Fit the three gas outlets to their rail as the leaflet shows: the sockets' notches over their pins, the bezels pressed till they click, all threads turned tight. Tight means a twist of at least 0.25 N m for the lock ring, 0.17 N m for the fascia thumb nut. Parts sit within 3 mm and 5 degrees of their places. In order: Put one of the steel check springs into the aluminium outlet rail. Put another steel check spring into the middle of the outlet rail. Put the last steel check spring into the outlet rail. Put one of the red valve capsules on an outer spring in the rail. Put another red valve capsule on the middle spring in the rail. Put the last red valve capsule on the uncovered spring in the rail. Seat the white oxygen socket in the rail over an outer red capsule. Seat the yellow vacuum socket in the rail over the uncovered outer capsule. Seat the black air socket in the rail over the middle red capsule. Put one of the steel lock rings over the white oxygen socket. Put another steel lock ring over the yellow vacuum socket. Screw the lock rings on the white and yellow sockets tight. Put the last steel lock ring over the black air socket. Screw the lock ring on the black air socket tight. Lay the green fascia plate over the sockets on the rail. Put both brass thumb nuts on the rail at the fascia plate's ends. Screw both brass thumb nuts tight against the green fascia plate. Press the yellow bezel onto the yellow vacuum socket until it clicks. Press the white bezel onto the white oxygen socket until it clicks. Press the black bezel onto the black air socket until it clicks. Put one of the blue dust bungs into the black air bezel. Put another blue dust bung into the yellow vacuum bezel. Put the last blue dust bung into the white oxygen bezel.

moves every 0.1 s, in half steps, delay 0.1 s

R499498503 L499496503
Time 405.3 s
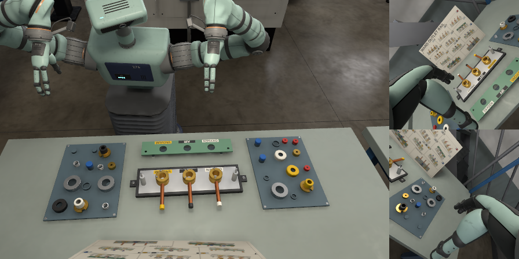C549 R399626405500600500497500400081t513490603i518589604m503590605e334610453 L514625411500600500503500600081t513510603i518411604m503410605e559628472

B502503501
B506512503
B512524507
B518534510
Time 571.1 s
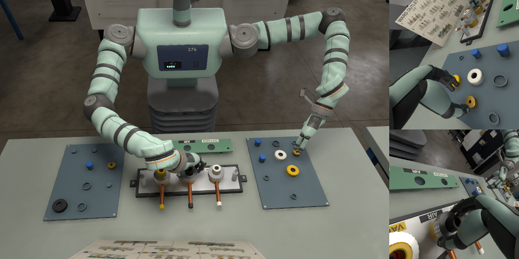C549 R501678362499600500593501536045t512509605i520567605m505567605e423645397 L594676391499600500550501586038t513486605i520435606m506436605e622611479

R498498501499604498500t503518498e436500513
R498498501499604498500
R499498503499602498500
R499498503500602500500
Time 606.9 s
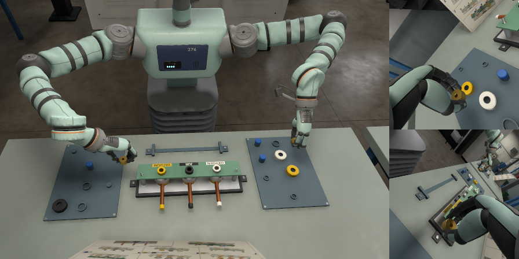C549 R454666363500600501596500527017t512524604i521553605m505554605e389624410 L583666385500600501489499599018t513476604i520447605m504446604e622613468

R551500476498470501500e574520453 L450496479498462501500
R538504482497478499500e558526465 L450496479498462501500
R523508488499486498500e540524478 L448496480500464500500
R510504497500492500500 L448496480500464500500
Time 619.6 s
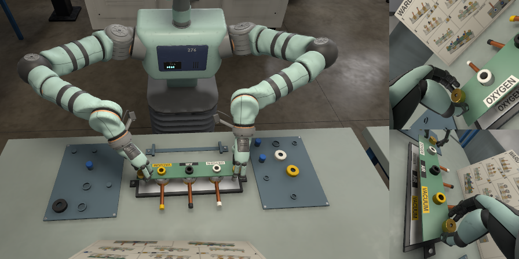C549 R464672358498600500586501448032t512517604i520562606m505562605e386623412 L536673363498600500474499597032t513483604i521438605m505439605e593608423

R500498500501398497500t501503500i500496500m500497500 L501496502500396496500t500496500i499502500m500503500
R501498502502398499500t501505500i500493500m500495500 L501494502500398496500t500494500i499505500m500505500
R505496504502400499500m500495500 L501494502501402497500
R505496504502418499500t500505500i500494500m500495500 L501494502501418497500t500495500i500504500m500505500
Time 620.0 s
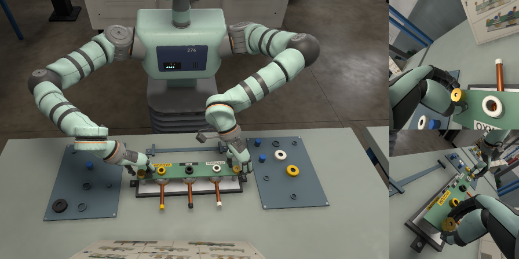C549 R464672357500600499597501522024t513521604i520557606m505558605e395631405 L536673362499600500414499552024t513478605i520442605m505442605e573600415

R503496505502442499500t500504500i500498499m500495500 L502494503501442497500t500496500i500504500m501500500e432482488
R502496503500470500500t500504500 L500494504499470498500i500504500
R502496503501494502500t500505499i499495499m500498499 L499494503499494498500t500498499i500501500m500502499
R502496503501516502500t500511497i499492498m500496498 L499496503501516497500t501492498i500503499m499506498
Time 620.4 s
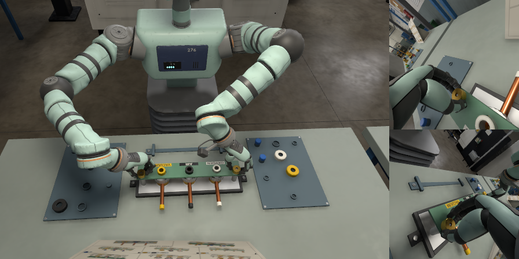C549 R464672357501600500588500547020t513523605i521556605m505555606e401632402 L536672362500600500404500527021t513477605i520444606m506442605e565597414

R502496503500532500500 L501496502500532500500t501489497i499505498m499507498
R500496504500550500500t501512496i499492498m500495498 L502496503500550500500
R500496504500566500500 L502496503500566500500t500489497i499506499
R501496502500584500500t503513496m500495498e450476530 L502496503500582500500m500506498
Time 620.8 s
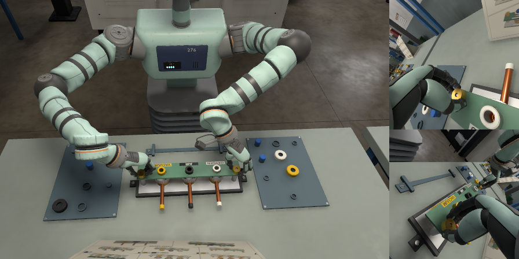C549 R464672357500600500598500519018t511523604i521554605m505555605e396632405 L536672362501600500416501554019t514475604i520444605m505444605e570598415

R501496502498596501500t504514496i498492498m500494498 L501496502500594500500t500487496i499507498m500507498
R499496503498600501500t503516496i498491498m500493498 L501498502501600502500t500485495m500508497
R499496503499600498500t503517495 L501498502499602503500i499508497
R500496504499602498500 L501496502499602503500i499507498
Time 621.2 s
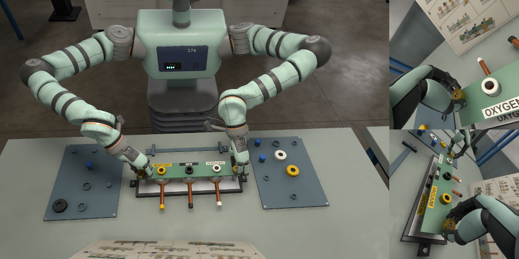C549 R464672357499600500582501442018t512524604i521553606m505554605e386621412 L536672363501600500481500598018t513475604i520445605m504445605e594608423

R502498503499602498500t503516495i498491497 L501496502501602502500
R501498502500602500500t504514496m500494497 L501498502501602502500
R501496502500602500500t504513497i498493498m500495498 L501496502499602503500
R501496502498602501500t504512497 L500496500499602503500
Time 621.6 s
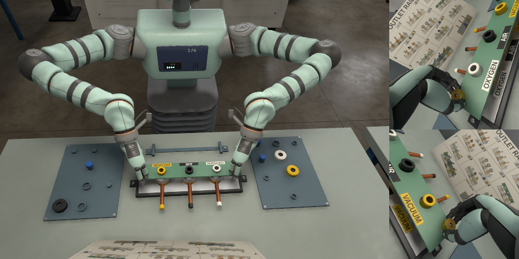C549 R464672357500600501519501402018t512524604i521553606m505554605e392614409 L537672363501600501555499583018t513475604i520445605m504445605e604615430

R501496502498602501500t504512497 L500496500499600503500
R501496502499602503500 L498496501499600503500
R501496502499600503500 L498496501501600502500
R501496502499588503500t504512497m500496498 L497496502502588503500e454532455
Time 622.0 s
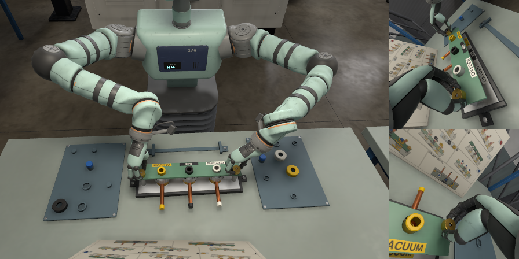C549 R464672357501600501453501412018t512523604i520554606m505554605e405608404 L537672363501600499595499531018t514475604i520445605m504445605e603623428

R501496502499574503500t504511497 L496496500502572503500
R499496503499556503500 L497496502501554502500
R499496503501538502500t503509498i499495499m500496499 L495496503502538499500t498488497i499505499m501505499
R501496502501520502500t501503500i500498500m500499500 L495496503502520499500t499496499i500502499m500502499
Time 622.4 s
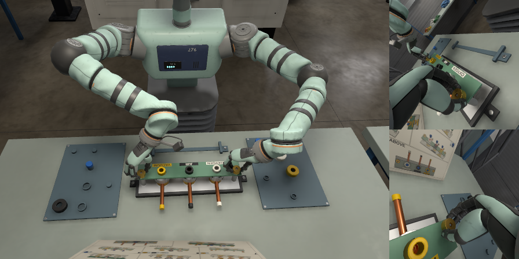C549 R465672357500600500417500445018t513523604i520554606m505555605e421602402 L537673362499600500598501482018t514475604i520445605m504445605e595628420

R499496503500502500500t499499500i500501500m500501500 L495496503500502500500t500501500i500499500m500499500
R499496503500478500500t500498500m500501500 L497496502500478500500t500501500
R499498503501454502500t500498500i499502500m500502500 L498496504502454499500t500501500i500498500m500498500
R499498503500428500500t500497500m500502500 L498498504502428499500t500501500i500497500m500497500
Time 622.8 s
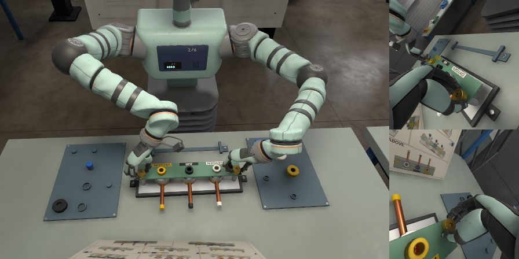C549 R465672357500600500421500439022t513522605i521556606m505557605e421601402 L537672362499600500599501489022t514478605i520444605m505444605e595628420

R499498503500408500500t500495500i500507499m500505500 L498498504500408500500t500504500i500495500m500495500
R497496502500400500500i500507499m500506500 L498494504498400501500t499505499
R497496502499398498500i500505499m500504500 L498494504498398501500m500496500
R497498502501398497500i500501500m500501500 L498496504500398500500t499502500m501498500
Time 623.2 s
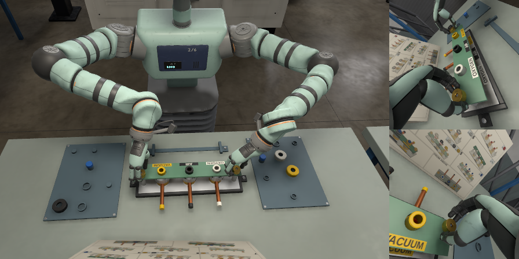C549 R465672358499600501487500401033t513517605i520563605m505563606e399611406 L537672363500600500578500562031t513482604i520439605m505439605e605619430

R497498502501398497500 L498498501500398500500
R497498499499398498500i500499500 L498496501500398500500
R497498499499398498500 L498496501498398501500
R498498501501398497500 L500496500497396499500
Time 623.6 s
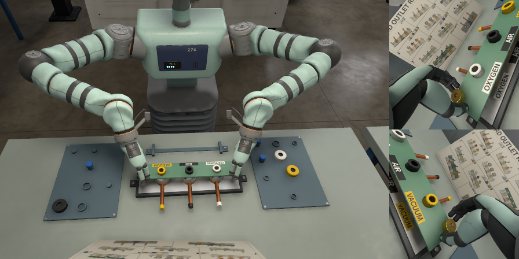C549 R465672358498600500552501415033t513517605i520562606m505562606e389617411 L536673363499600501522499597032t513483604i520439605m506438605e602613429

R498496501501398497500 L500496500499396498500
R499496498501398497500 L500496500500396496500
R500498500501398497500t500503500i500497500m500497500 L500496500500396496500t500497500i500502500m500502500e400458455
R501498502502398499500t500506500i500495500m500494500 L501496502500396496500t500494500i500504500m500505500
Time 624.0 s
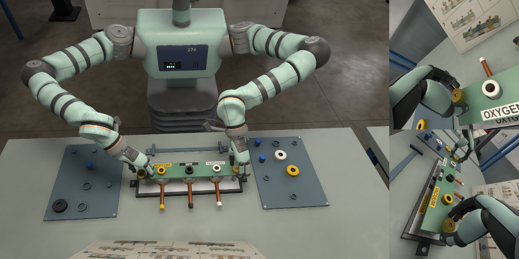C549 R464672357499600499599501485032t513517605i520561605m505562606e389628409 L536673363499600500440499580032t513483605i520439605m506438605e583603418

R502496503502400499500i500495500 L501494502501400497500m499500500
R505496504502418499500t500505500i500495500m500494500 L501492502501418497500t500495500i500504500
R505496504500442500500t500505500i500499500m500495500 L500494504501442497500t500496500i500504500m500498500
R503496505501470502500t500503499i499498499m500498499 L500494504499470498500t500496500i500504500
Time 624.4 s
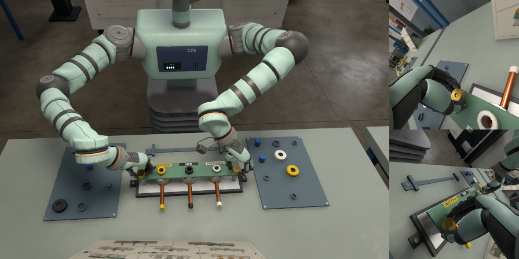C549 R464672357501600499590500544021t513523605i520556606m505555606e400632402 L536673362500600500405500530024t513477605i520443605m505438605e566598414

R502496503501492502500t501509497i499496499m500497498 L502494503499492498500t500498499i500501500m500501500
Rt501514495i499494498m500495497 L502496503t500494498i499503499m500504499
Rt500510497i500495499m500496498 Lt501492498i499503499
Rt500511497i500494498m500495498 Li499504499m500504499
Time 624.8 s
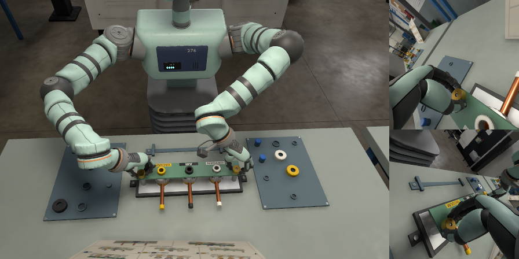C549 R464672357500600500588500547019t513524604i520556605m505555605e402632402 L536672362500600500404500527021t513475604i520444605m505441605e565597414

hold
Ri499494499 Lt501491497i499506498m500503499
Rt500512497 Lt501490497m500503499
R503494505 Li499507498m500504499
R504494507
Rm500495498
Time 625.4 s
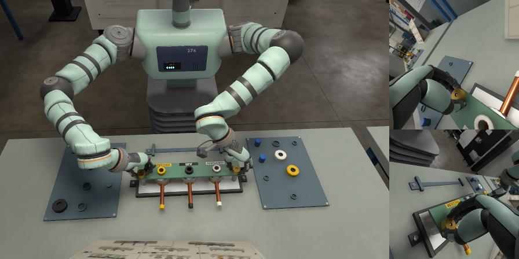C549 R464672357500600500588500547019t513524604i520555605m505555605e402632402 L536672362500600500404500527019t513475604i520444605m505442604e565597414

R503494505t500515495i499494498m500494498
Rt501516495
Ri499494498
R503494505500508500500 L502496503500508500500
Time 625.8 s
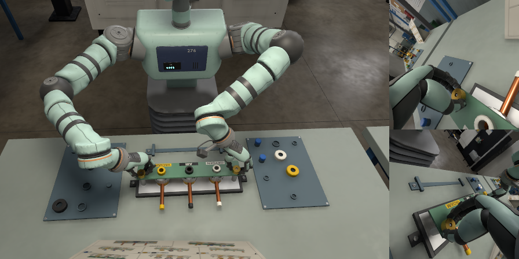C549 R464672357500600500588500547018t513523604i520554605m505554605e402632402 L536672362500600500404500527019t513475604i520444605m505443604e565597414

R503494505500524500500e487494506 L502496503500524500500
R503494505500542500500 L503496505500540500500
R505494504500558500500 L503496505500558500500
R504494502500574500500 L502496503500574500500t500489497
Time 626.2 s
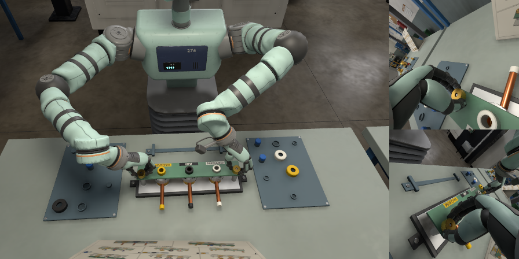C549 R464672357499600500595501531018t511524604i520554605m506554605e397631404 L536672362501600500410501543019t514475604i520444605m505443604e569598415

R502494503500590500500 L502498503499590503500t500487496i499507498m500504499
R502494503497598499500 L502498503499598503500t500486495i499508498m500505498e594542532
R504494502497600499500 L504496502498602501500t500485495
R502494503499602498500 L503498501500602500500
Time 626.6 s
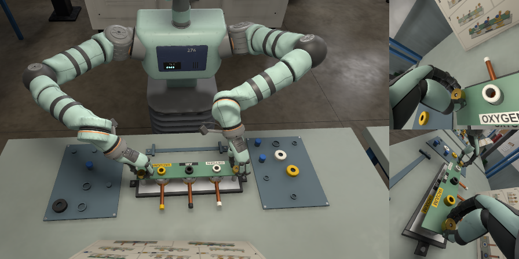C549 R464672357499600500591501459018t511524604i520554605m506555605e386622412 L536672363501600500463500593018t513474604i520445605m505443604e592607422

R502494503499602498500t504516495 L503498501501602502500
R504494502500602500500 L503496501499602503500
R504494502500602500500 L503496501499602503500
R504494502498602501500t506515496m499492497 L502496499499602503500
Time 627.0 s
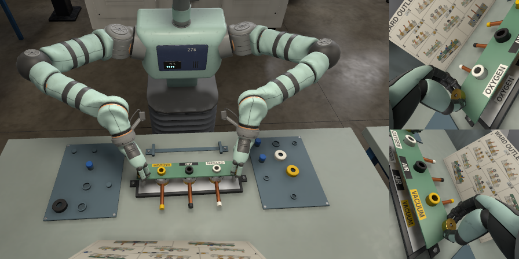C549 R465672358500600501537501407018t510524604i520554605m506555605e391615410 L536673363501600500538499593018t513475604i520445605m505443604e603614430

R503494501498602501500e579460464 L502496499499602503500
R503494501499602503500 L500496500499602503500
R501494502499602503500 L499496498499602503500
R501494502499594503500 L497496499502596503500
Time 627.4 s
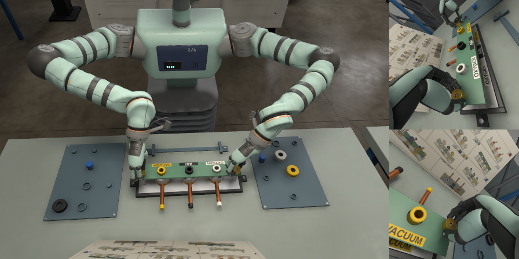C549 R465672358501600501470501405018t512525604i520555605m505555605e403608405 L537672363501600500587499549018t513475604i520445605m505443604e604621429

R501494502499582503500 L496496500501582502500
R501494502499564503500 L496496500499564503500
R501494502499546503500 L496496500501548502500
R501494502501528502500t502507498i499496499m500496499 L494496501500528500500t499492498i500504499m500502499
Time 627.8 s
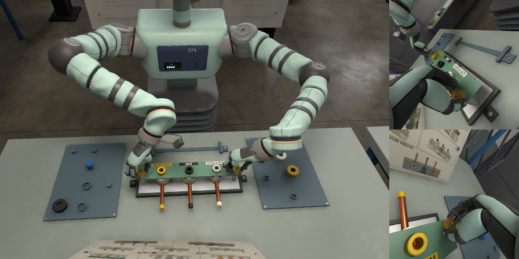C549 R465672358501600500418500442018t512525604i520556605m505555605e422600402 L537673363499600500599501485018t514475604i520445605m505443604e594629419

Rt499500500i500499500m500499500 Lt499500500i500501500m500501500
R501494502501490502500t500499500i500501500m500501500 L495496503500490500500t500501500i500499500m500499500
R499494503501466502500t500498500i500501500m500501500 L497496502500468500500t500501500i500498500m500498500
R499496503500440500500t500498500i500502500m500502500 L497496502500442500500t500501500i500497500m500497500
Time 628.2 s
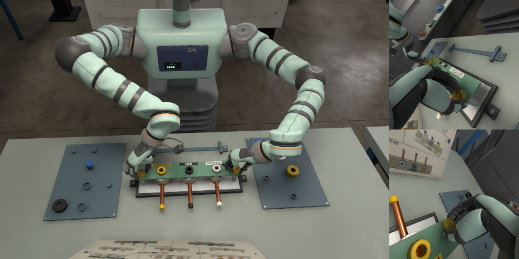C549 R465672357500600500416500446020t512524604i520557605m505557606e423600402 L537673363499600500598500481021t514477605i520445605m505443604e594629419

R499498503500416500500t500497500i500502500m500502500 L497496502500416500500t500502500i500497500m500496500
R498496504500404500500t500494500i500505500m500504499 L498496504500402500500t500503499i500496500
R497496502500400500500i500503500m501504499 L498496504500398500500m500499500e528450535
R497498502499398498500m501503499 L498496504498398501500t500503500
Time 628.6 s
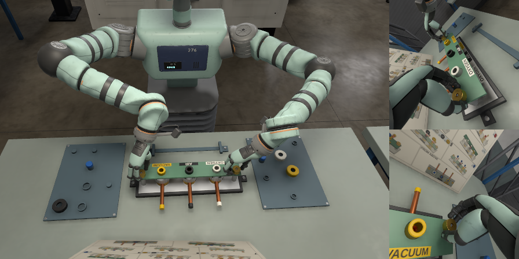C549 R465672358499600501468500405028t512520604i520561605m505560605e402609405 L537673362501600500589499546028t514480604i520441605m505439604e604621429

R497498502501398497500t501498500m501501500 L499496503498398501500i500499500m500500501
R496498500502398499500 L498496501498398501500i500499500m500499501
R497498499499396498500m500499500 L498496501498398501500t499501500
R498498501499396498500 L498496501500396500500
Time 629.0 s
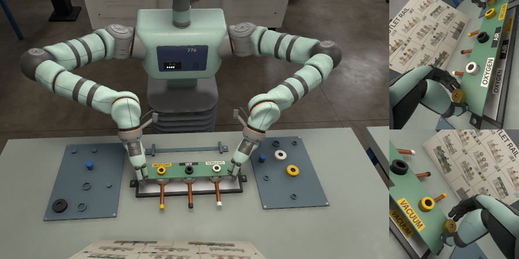C549 R465672358498600501543501410032t513517604i520561605m506562605e388617412 L536673363500600500532500595031t513482604i520439605m505439605e601612428

R498498501501398497500 L498496501499396498500
R499498498501398497500 L500496500499396498500e417462452
R500496500501398497500 L500496500499396498500
R501496502502398499500t500505500i500495500m500495500 L501496502500398496500t500495500i500504500m500504500
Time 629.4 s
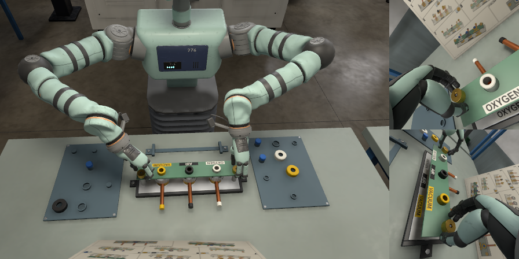C549 R465672358499600499590501457032t513517604i520561605m506562605e386623412 L536673363498600500465499594032t513483604i520439605m505439605e591607422

R502498503502398499500 L501496502500398496500
R504498502502408499500i500495500 L501494502501408497500i500504500m500504500
R504496502502428499500t500504500i500494500m500495500 L501494502501428497500t500496500i500504500m500504500
R503496505501456502500t500499500i500498500m500498500 L500494504501456497500t500497500i500504500m500499500e447490490
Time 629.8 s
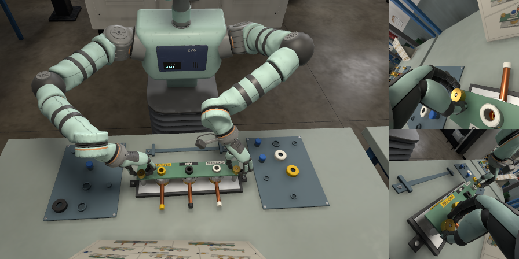C549 R464672357500600499596500530023t513521604i520557605m505557605e397631404 L536673362499600500411499545024t513479604i520442605m505442605e571599415

R503496505501484502500t500504499i499498499 L500494504t500497500i500504500m500499500
R502496503501506502500t500510497i499496498m500497498 L500494504499506498500i499501500m500502500
R502496503500524500500t501516495i499493497m500495497 L500496504499522498500t501492498i499504499m500506499
R500496504500542500500t501515496i499494498e470492516 L502498503500540500500t501488496i499506498m500508498
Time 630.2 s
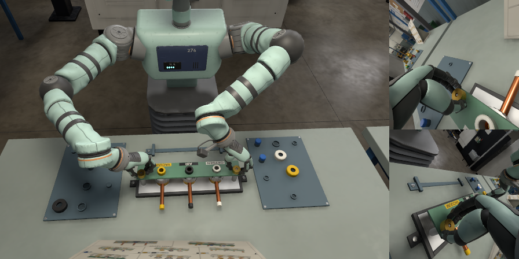C549 R465672357500600500590500543020t513522604i520554605m506554604e400631403 L536672362501600500405501532021t513476604i520444606m505442605e566597414

R502496503500558500500t502515496i499493498m499495498 L502496503501558502500i499507498
R502496503500574500500 L502496503500576500500t500490497i499507498
R502496503500590500500 L501498502500590500500t500489497i499508498m500507498
R502496503500598500500 L501496502499598503500t500487497
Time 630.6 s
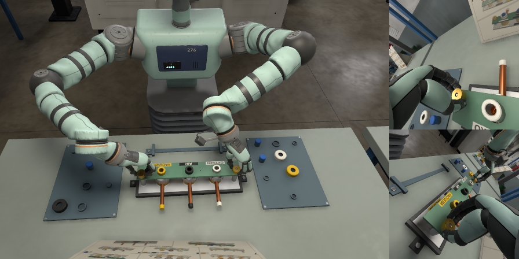C549 R465672357499600500600501504018t512523604i520554604m505554604e392628407 L536673363501600500425501566019t513475604i520444605m505444605e577600417

R502496503499600498500 L502496503499600503500t501485496i499509498m500508497
R502496503499600498500 L502498503500600500500
R502496503500602500500 L501498502500602500500t502485495
R502496503500602500500 L501498502501602502500
